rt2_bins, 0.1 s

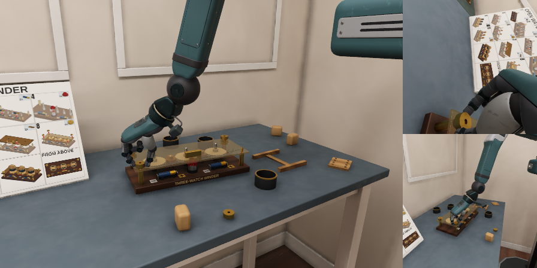R 501 399 83, 23 -10 -97, 51 86 3, 10, tips 12 29 124, 16 64 125, 7 45 64. Base. Camera -186 591 385, 84 -45 -31, -48 -88 1

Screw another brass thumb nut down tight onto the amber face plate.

0 128 127 128 131 136 117 255 129 130 127 128 127 127 128 128 128 128 128 128
